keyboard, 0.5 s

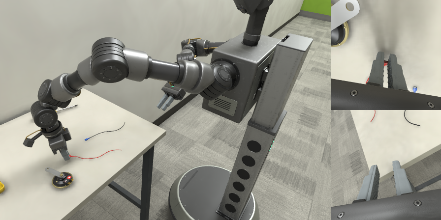R 37 646 969, -54 56 -63, -64 21 74, 24. L -319 705 679, 18 98 8, -43 1 90, 8. Camera 731, 5 56 82, 100 -8 0

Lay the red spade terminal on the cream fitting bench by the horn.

L> a3 f9 s2 x8
